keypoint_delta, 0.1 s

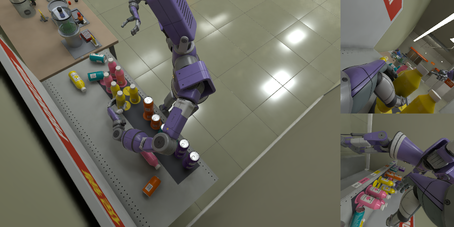R -204 994 1058, -60 36 -72, 77 0 -64, 77, tips 15 1 124, 21 93 126, 4 93 126, -12 94 121. L -225 1104 584, 33 23 91, 93 7 -36, 47, tips 15 -15 124, 21 -77 125, 4 -77 125, -13 -76 121. Base. Camera 1214, 6 90 42, 100 -7 0

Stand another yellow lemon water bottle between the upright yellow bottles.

R500500500497500503504500497t500500500i500501500m500501500r500500500 L493504511503492495535495493t503471493i499517497m500509498r501504500 B500500500
